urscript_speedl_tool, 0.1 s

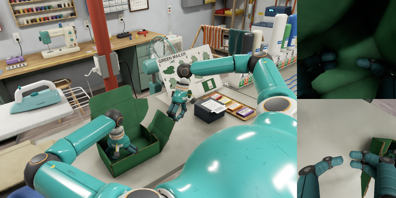R 78 590 814, -22 94 -25, -64 -33 -69, 13, tips 0 -15 129, 12 14 131, -12 15 131. L -176 674 668, -1 100 9, -100 -2 2, 41, tips 0 29 128, 12 -29 127, -12 -28 129. Base. Camera 674, -5 49 87, 100 9 0

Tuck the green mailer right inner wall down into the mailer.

speedl(in_tool([-0.017, 0.061, -0.022, 0.31, -0.02, 0.18]), a=5) # right
rq_move(229) # right
set_thumb([0.000, 0.000, 0.000]) # right
set_index([0.000, 0.000, 0.000]) # right
set_middle([0.000, 0.000, 0.000]) # right
speedl(in_tool([0.000, 0.000, 0.000, 0.00, 0.00, 0.00]), a=5) # left
rq_move(164) # left
set_thumb([0.000, 0.000, 0.000]) # left
set_index([0.000, 0.000, 0.000]) # left
set_middle([0.000, 0.000, 0.000]) # left
set_base([0.000, 0.000, 0.00])
